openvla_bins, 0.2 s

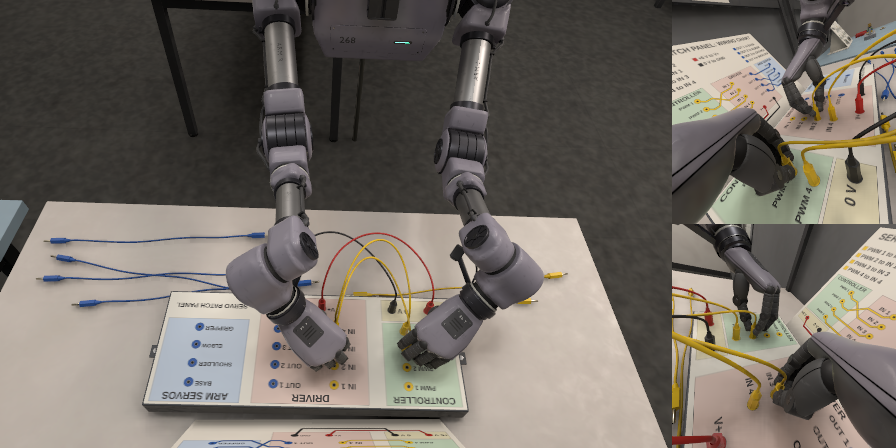R -4 211 813, 15 43 89, 70 59 -40, 3, tips 14 36 124, 21 55 126, 5 53 125, -11 48 122, -29 50 109. L 131 213 819, -36 53 77, 68 -41 60, 4, tips 14 -37 123, 21 -57 126, 5 -54 125, -11 -49 121, -29 -51 110. Base. Camera 839, 4 -61 -79

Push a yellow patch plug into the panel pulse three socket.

128 127 125 128 128 128 0 128 123 131 128 132 130 128 130 129 128 128 128 128 128 128 128 127 125 128 128 128 0 127 134 132 129 125 130 128 127 128 128 128 128 128 128 128 128 128 128
